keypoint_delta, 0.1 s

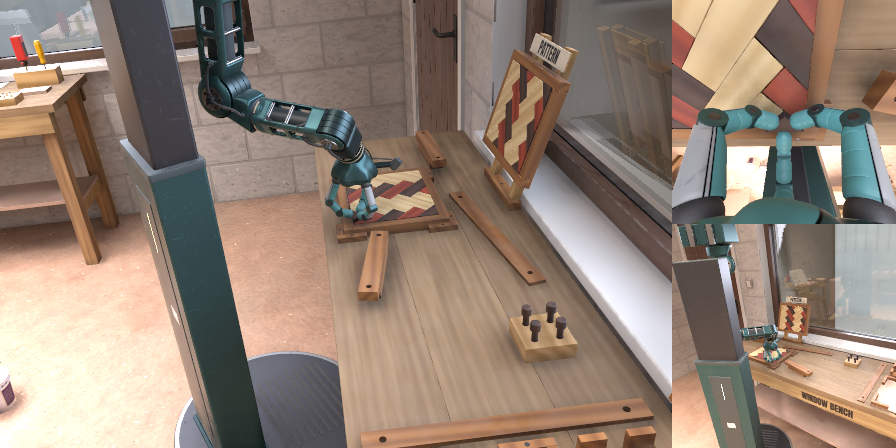R -15 650 1206, -2 100 0, -45 -1 -89, 16, tips 0 -16 136, 15 8 136, -14 8 137. Base. Camera 1479, -5 48 88, 100 10 0

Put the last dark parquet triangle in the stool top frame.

R500503500493500487507500513t500501499i498498498m503498497 B500500500
